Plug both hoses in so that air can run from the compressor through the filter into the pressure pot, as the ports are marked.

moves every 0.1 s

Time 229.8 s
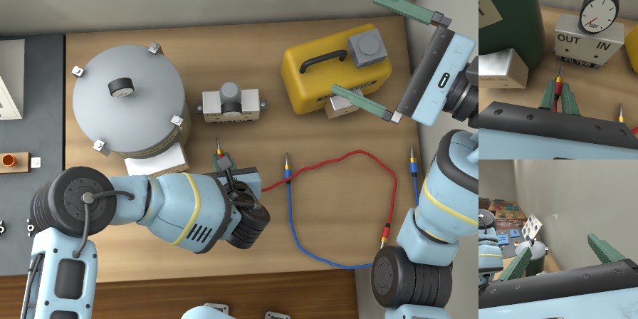C580 R537652315412511546539462584110e568701238 L490763298478570568597517514014e442677265

L499499508501510500500e486502499
L499497510502508500500e486503499
L499499509501506500500e489504499
L499501506e494503499
hold
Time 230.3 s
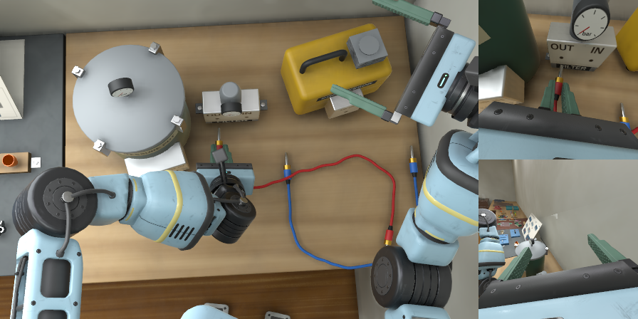C580 R536652315412511546539463584110e568701238 L489763302486569571598517502014e436678264

hold
hold
hold
L500499500
L499499502500499500500
L499499507500498500500
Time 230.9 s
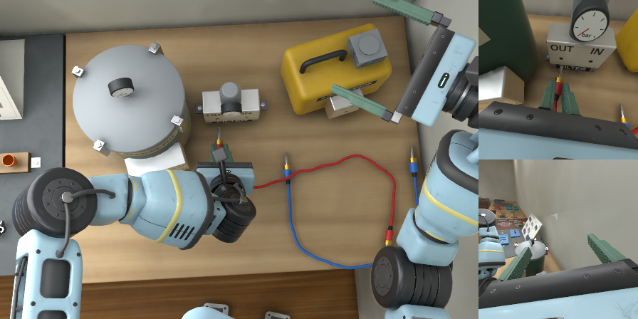C580 R537652315412511546539463584110e568701238 L489763303486569571598517502014e436678264

L499500511500497500500
L499500510
L499500510
L499499511
L499500512
